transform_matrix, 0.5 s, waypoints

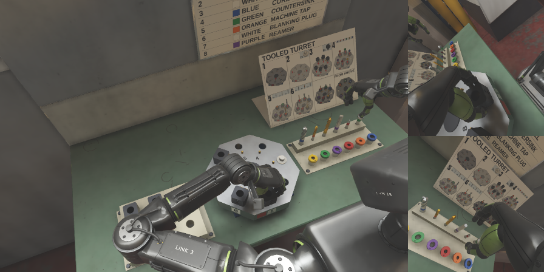R 432 -308 200, 0 0 -100, 100 0 0, 48, tips 15 15 124, 24 78 125, 6 78 125, -10 40 66, -22 39 59. L 304 77 98, 0 0 -100, 2 100 0, 47, tips 15 -14 125, 23 -76 126, 6 -76 126, -10 -43 56, -22 -41 51. Base. Camera -42 339 929, 61 -15 -78, -34 -93 -10
right matrix: 0.000 1.000 -0.004 0.432 1.000 0.000 0.000 -0.308 0.000 -0.004 -1.000 0.200; gripper: 0.048; thumb: 0.015 0.015 0.124; index: 0.024 0.078 0.125; middle: 0.006 0.078 0.125; ring: -0.010 0.040 0.066; little: -0.022 0.039 0.059
left matrix: -1.000 0.018 -0.003 0.304 0.018 1.000 0.002 0.077 0.003 0.002 -1.000 0.098; gripper: 0.047; thumb: 0.015 -0.014 0.125; index: 0.023 -0.076 0.126; middle: 0.006 -0.076 0.126; ring: -0.010 -0.043 0.056; little: -0.022 -0.041 0.051
base: 0.000 0.000 0.000

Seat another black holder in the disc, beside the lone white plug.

right matrix: 0.000 1.000 -0.004 0.432 1.000 0.000 -0.001 -0.308 -0.001 -0.004 -1.000 0.200; middle: 0.006 0.079 0.125; little: -0.021 0.039 0.059
left matrix: -1.000 0.021 0.002 0.303 0.021 1.000 -0.002 0.079 -0.003 -0.002 -1.000 0.126; gripper: 0.059; thumb: 0.015 -0.010 0.125; index: 0.023 -0.084 0.126; middle: 0.006 -0.084 0.126; ring: -0.010 -0.041 0.063; little: -0.021 -0.039 0.056
